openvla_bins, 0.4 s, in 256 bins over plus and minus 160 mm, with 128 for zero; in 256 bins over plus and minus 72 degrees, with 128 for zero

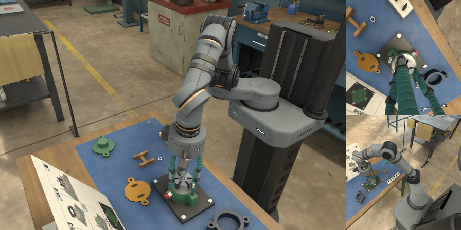R 30 196 831, -4 80 60, 82 -32 48, 59. Base. Camera 1580, 2 -81 -59

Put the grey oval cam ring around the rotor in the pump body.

129 118 120 128 127 127 193 128 128 128
